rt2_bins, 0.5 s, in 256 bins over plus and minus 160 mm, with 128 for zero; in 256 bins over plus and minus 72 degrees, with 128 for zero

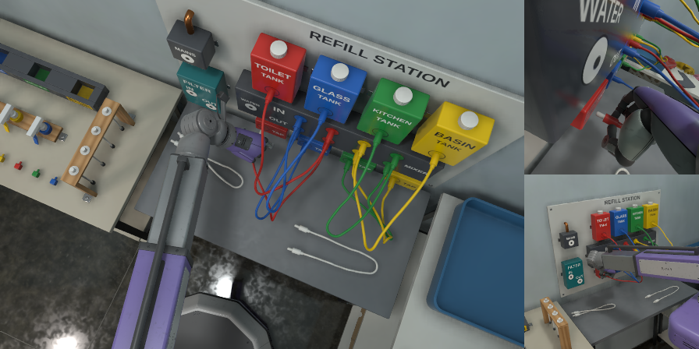R 752 -65 884, 29 -5 -96, -17 -99 0, 0, tips 17 37 103, 19 59 104, 7 33 70, -8 28 65, -17 31 56. Base. Camera 377 -174 2017, 25 6 -97, 23 -97 -1

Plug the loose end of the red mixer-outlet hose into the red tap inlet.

0 132 127 125 128 125 129 254 128 128 128 128 128 128 128 128 128 128 128 128 128 128 128 128 128 128
